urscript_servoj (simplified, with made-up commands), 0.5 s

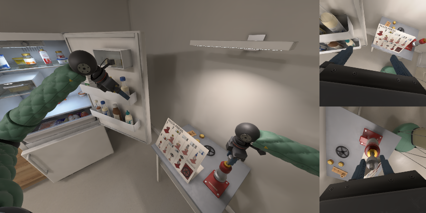R joints 52 66 -63 131 -107 93 159, 562 -301 1117, 0 0 -100, -99 14 0, 42. L joints 49 64 -19 134 -99 93 20, 618 321 1437, 52 -28 -81, -56 -82 -8, 110. Torso joints 904. Base. Camera 149 18 1684, 83 16 -54, 19 -98 0
right: servoj([0.9105, 1.1459, -1.1045, 2.2831, -1.8662, 1.6218, 2.7742])
right: rq_move(158)
left: servoj([0.8519, 1.1136, -0.3309, 2.3410, -1.7316, 1.6314, 0.3525])
left: rq_move(0)
set_torso([0.904])
set_base([0.000, 0.000, 0.0000])

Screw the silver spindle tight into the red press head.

right: servoj([0.9543, 1.1537, -1.1544, 2.2818, -1.8561, 1.6013, 1.9863])
set_base([0.000, 0.000, 0.0002])
